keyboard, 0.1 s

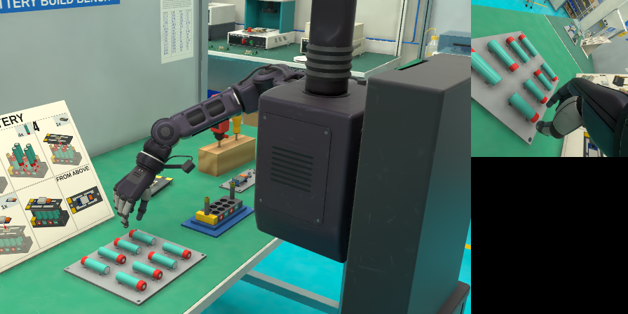R -208 553 1062, -14 99 9, -54 0 -84, 17, tips 13 19 104, 13 59 105, 5 37 62, -8 33 56, -18 33 50. Base. Camera 605, 1 35 94, 100 -3 0

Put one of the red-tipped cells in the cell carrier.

> d1 f7 s1 x3 thumb 0 3 0 index 0 -3 0 middle 1 0 -1 ring 0 1 -1 little 1 0 -1
